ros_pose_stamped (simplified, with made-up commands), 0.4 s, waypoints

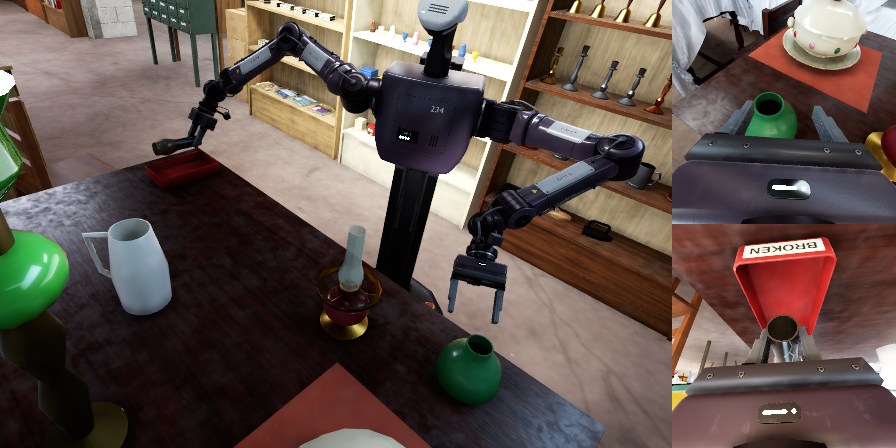R 110 -826 898, 50 -24 -84, 43 90 -1, 38. L 600 236 939, 86 6 -51, 7 -100 0, 84. Base. Camera 1300 98 1596, -78 -22 -58, -33 94 9
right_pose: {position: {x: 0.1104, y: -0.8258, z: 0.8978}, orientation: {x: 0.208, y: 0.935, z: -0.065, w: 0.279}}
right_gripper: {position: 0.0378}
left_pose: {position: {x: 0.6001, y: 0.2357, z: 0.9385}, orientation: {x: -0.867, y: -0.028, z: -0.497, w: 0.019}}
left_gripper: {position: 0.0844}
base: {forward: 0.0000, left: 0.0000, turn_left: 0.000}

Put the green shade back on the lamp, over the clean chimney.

right_pose: {position: {x: 0.1107, y: -0.8262, z: 0.8981}, orientation: {x: 0.214, y: 0.934, z: -0.060, w: 0.278}}
right_gripper: {position: 0.0330}
left_pose: {position: {x: 0.6060, y: 0.2617, z: 0.9265}, orientation: {x: -0.866, y: -0.030, z: -0.499, w: 0.020}}
base: {forward: 0.0003, left: 0.0007, turn_left: 0.000}
